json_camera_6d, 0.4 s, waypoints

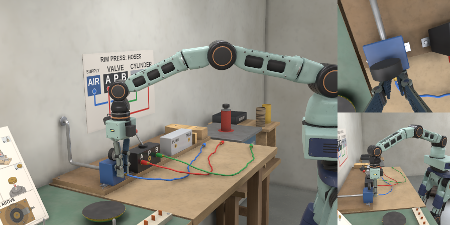R -159 200 1351, 1 98 19, 52 -17 84, 14. Base. Camera 511, -2 -98 -19
{"arm": {"position": [-0.159, 0.200, 1.351], "rotation": [-0.855, -0.087, 0.511, 0.518, -0.167, 0.839], "gripper": 0.014}, "base": [0.000, 0.000, 0.000]}

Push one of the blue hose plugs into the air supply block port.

{"arm": {"position": [-0.157, 0.201, 1.349], "rotation": [-0.855, -0.087, 0.511, 0.518, -0.167, 0.839], "gripper": 0.034}, "base": [0.000, 0.000, 0.000]}
